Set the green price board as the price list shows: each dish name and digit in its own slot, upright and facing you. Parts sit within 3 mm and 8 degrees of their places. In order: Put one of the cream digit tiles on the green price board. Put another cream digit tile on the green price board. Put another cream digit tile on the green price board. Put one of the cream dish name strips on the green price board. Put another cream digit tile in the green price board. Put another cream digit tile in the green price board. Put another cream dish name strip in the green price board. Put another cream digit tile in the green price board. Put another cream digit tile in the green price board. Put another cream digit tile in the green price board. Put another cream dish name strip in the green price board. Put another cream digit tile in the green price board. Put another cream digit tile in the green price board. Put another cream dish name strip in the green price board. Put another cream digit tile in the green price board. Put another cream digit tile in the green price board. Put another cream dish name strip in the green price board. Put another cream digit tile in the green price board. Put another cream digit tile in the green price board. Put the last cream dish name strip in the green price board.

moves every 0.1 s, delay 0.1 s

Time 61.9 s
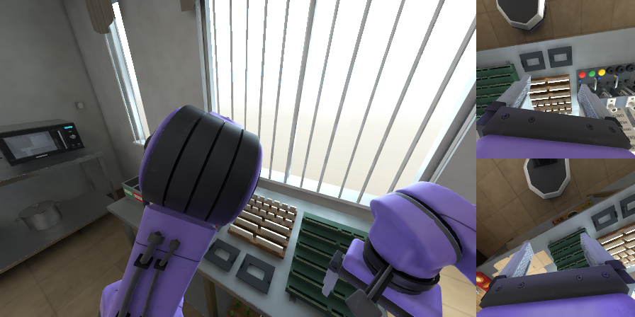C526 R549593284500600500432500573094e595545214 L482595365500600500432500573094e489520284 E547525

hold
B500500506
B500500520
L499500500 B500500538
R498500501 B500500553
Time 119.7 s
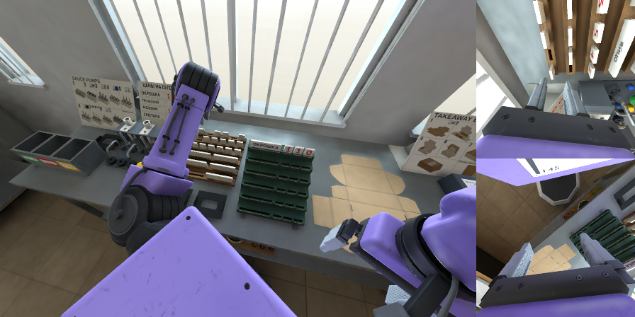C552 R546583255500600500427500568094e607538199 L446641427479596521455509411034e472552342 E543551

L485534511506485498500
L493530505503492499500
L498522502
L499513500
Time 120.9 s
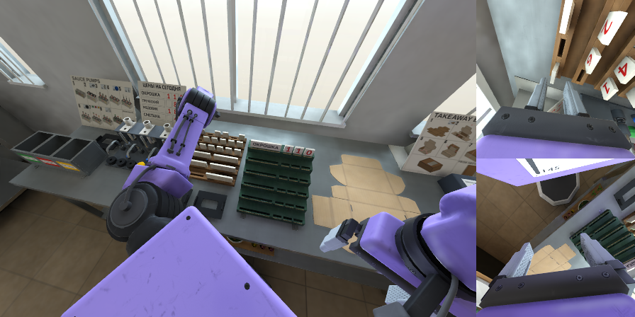C552 R546583255500600500427500568094e607538199 L439657433477595523480518404034e467568347 E543551

L501518503
L500522504
L501519503
L501513502
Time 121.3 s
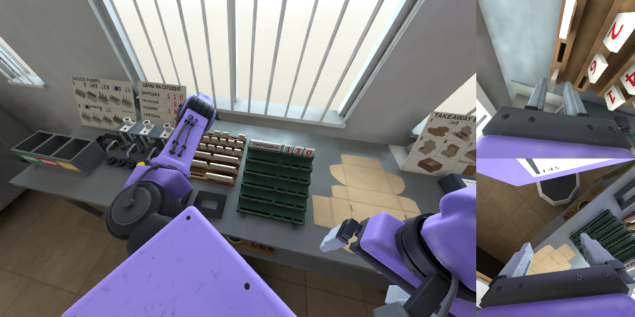C552 R546583255500600500427500568094e607538199 L439663434477595523480518404034e466574347 E543551

L501506501501501500500
hold
hold
hold
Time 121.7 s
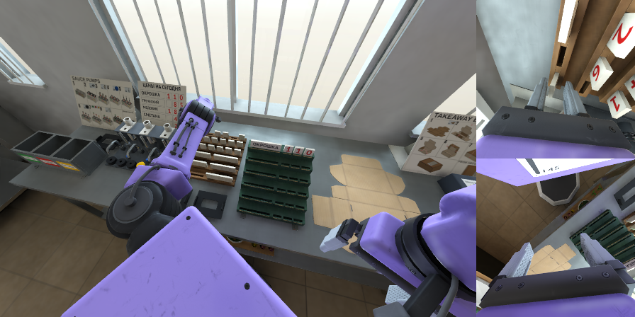C552 R546583255500600500427500568094e607538199 L440666435477594524479519404034e465577347 E543551

hold
L500500500500500500466
hold
hold
hold
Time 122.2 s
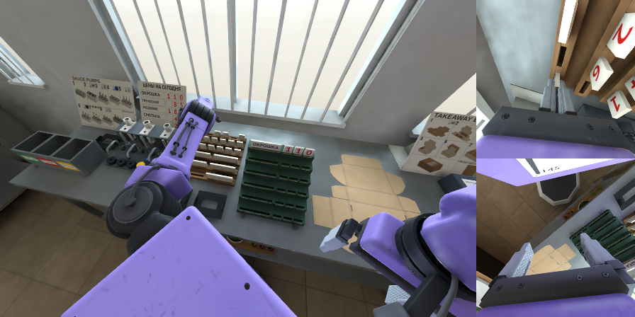C552 R546583255500600500427500568094e607538199 L440666435477594524479519404007e465577347 E543551

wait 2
L499494499
L499486498
L501471497
L505459495500503500500
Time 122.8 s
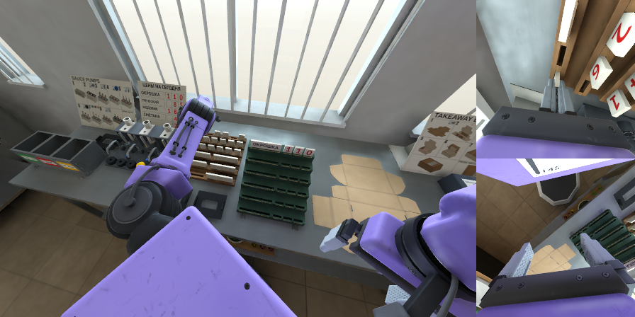C552 R546583255500600500427500568094e607538198 L439665434477594523479519404007e466575347 E543551

L517449491497510501500
L531446486493518502500
L548450479490528502500
L560458474489536502500
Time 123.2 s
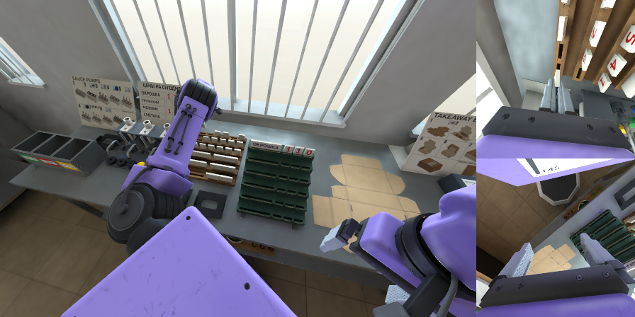C552 R546583255500600500427500568094e607538199 L443650432479595524471517406007e470559345 E543551

L568467470488541502500
L571473468488544502500
L573477466489545501500
L573478466490546500500
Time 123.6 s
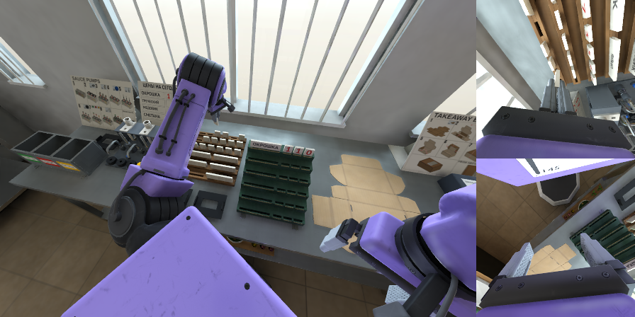C552 R546583255500600500427500568094e607538199 L468634422487597519427503432007e477543337 E543551

L572478464491547499500
L571479461492547499500
L570479458494547498500
L568478456495547497500e505481481
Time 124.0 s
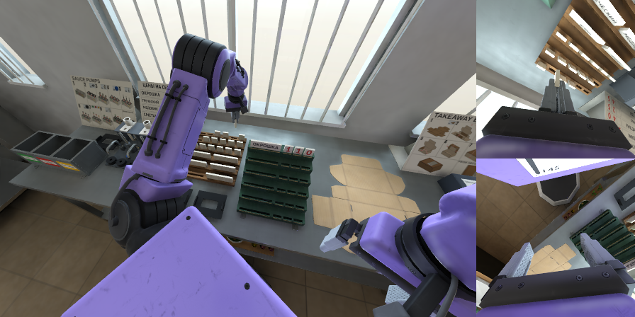C552 R546583255500600500427500568094e607538199 L495626408496599513401498485007e480533329 E543551

L566478454496548497500e502482482
L565478452497548496500e500484484
L564478449498548495500
L562478447499547495500
